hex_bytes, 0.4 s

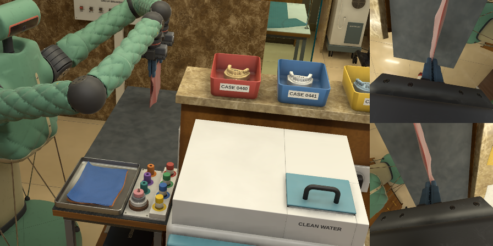R -97 802 1821, 0 100 0, 99 0 -15, 2. L -75 802 1972, 0 100 0, -99 0 16, 2. Base. Camera 998, 2 49 87, 100 -4 0

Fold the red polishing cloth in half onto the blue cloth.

4527F47FB800800800FFFBAD7FC7FC800800800FFF800800800
